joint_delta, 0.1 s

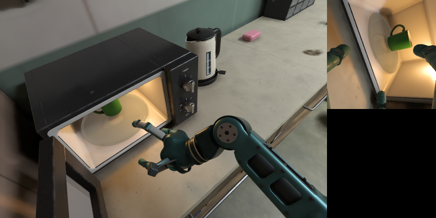R joints -41 -8 110 46 -76 12, 315 368 71, 45 82 -34, 81 -22 55, 116, tips 0 -66 153, 58 33 152, -57 33 152. Torso joints 812. Camera 52 233 482, 67 19 -72, 15 -98 -13

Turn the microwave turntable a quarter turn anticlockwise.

R411531469479564543501t500500500i500500500m500500500
